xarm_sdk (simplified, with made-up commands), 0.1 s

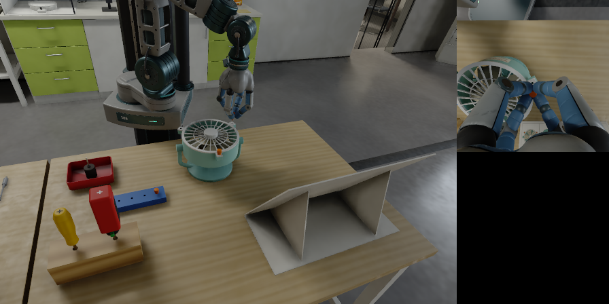R 233 390 181, 0 0 -100, 34 94 -1, 8, tips 0 -13 156, 13 0 156, 0 14 156, -14 0 156. Base. Camera 1036 395 654, -78 -1 -62, -7 99 8
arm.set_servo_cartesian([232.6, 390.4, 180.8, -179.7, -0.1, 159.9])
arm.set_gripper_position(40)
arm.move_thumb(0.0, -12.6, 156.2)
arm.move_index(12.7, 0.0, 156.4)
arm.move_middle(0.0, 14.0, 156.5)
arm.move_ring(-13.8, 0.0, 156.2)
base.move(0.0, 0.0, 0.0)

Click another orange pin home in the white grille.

arm.set_servo_cartesian([232.5, 389.6, 175.2, -179.7, -0.2, 159.9])
arm.set_gripper_position(0)
arm.move_thumb(0.0, 1.7, 148.3)
arm.move_index(-10.5, 0.0, 141.6)
arm.move_middle(0.0, -9.6, 141.6)
arm.move_ring(9.3, 0.0, 141.5)
